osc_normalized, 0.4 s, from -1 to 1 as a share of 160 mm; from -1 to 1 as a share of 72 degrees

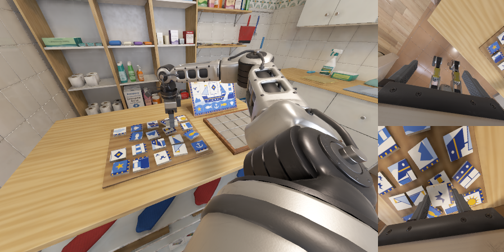R 464 -406 67, 0 0 -100, 76 -65 0, 54. L 377 145 246, 0 0 -100, 0 -100 0, 110. Base. Head -52 36. Camera 94 -69 391, 50 -64 -58, -78 -62 0

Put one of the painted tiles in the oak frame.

[-0.389, -0.626, -0.001, 0.002, -0.002, 0.064, 0.18, 0.000, 0.000, 0.000, 0.000, 0.000, 0.000, -1.00, 0.000, 0.000, 0.000, 0.000, 0.000]
